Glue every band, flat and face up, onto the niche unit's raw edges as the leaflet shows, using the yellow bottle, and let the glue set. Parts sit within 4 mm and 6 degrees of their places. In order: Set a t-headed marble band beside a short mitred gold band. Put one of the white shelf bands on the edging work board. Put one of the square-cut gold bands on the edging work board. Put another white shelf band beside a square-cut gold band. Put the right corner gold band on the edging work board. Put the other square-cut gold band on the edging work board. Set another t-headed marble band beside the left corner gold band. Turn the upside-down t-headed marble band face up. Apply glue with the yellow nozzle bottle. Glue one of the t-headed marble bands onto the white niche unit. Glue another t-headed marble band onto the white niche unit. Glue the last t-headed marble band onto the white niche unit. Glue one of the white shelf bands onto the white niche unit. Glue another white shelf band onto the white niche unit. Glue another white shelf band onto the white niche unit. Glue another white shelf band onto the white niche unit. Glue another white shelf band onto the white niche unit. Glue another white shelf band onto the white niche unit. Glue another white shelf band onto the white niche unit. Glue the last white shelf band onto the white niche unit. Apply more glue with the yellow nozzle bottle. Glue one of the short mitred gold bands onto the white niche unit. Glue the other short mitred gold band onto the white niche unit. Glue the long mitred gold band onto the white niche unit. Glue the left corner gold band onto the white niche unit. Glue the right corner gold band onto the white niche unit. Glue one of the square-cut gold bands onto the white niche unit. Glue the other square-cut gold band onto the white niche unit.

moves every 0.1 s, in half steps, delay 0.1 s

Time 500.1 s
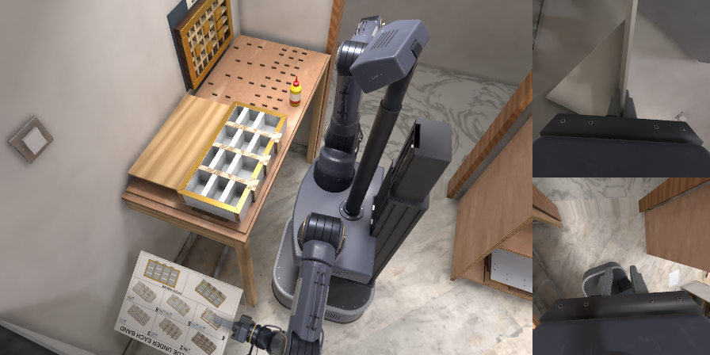C555 R608732530534594494585467459031e560657464 L449822326407501537482412456003e517746287

R502458501e500458500 L500454500e502458501
R502458501e500458500 L500456500e503460499
R501464503e501458503 L501462503e502466501
R502470501e501458503 L501466503e502470501
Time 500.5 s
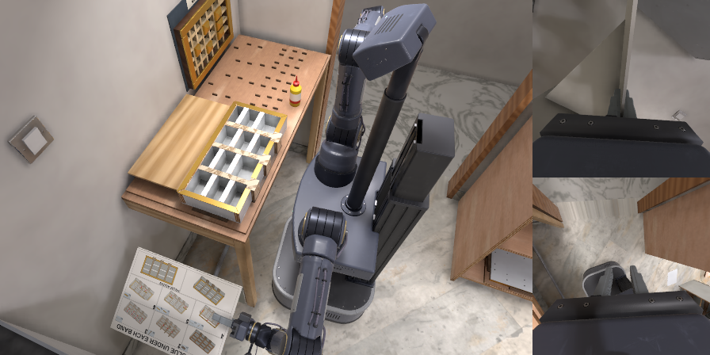C555 R608725530534594494585467459031e560650464 L449814326407501537482412456003e517740287

R502478501e501466503 L502474501e502476501
R500486500e499480502 L500482500e502486501
R499492502e500492500 L499488502e502494501
Le503498499
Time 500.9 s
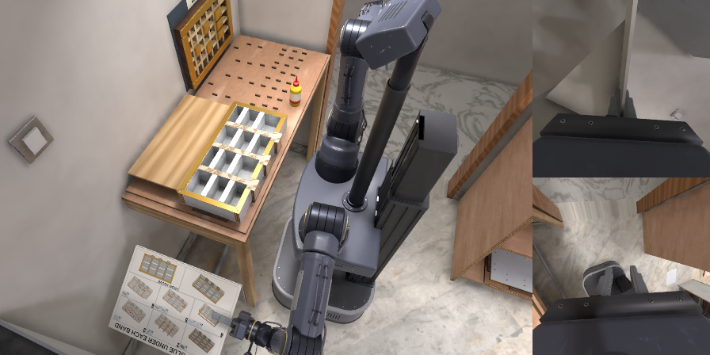C555 R607721529534594494585467459031e560643464 L449810326407501537482412456003e517734287

hold
L502496501
R502498501
hold
R502496501 L500494500
R502488501e500488500 L500484500e503488499
